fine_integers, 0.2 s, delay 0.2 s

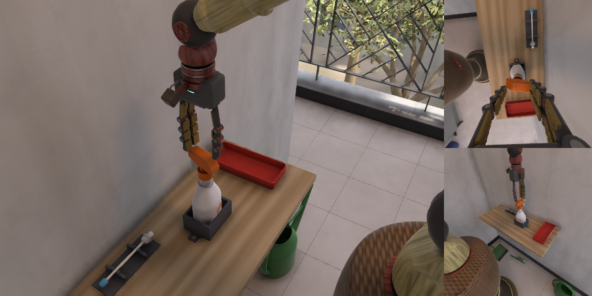R 510 -192 1117, 0 0 -100, 91 -40 1, 55. Base. Camera 316 489 1715, 17 -74 -65, -98 -20 -2
51000,-19218,111660,26272,17124,11,5546,0,0,0

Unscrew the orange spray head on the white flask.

50963,-19206,111635,31200,3680,44,5550,1,26,1
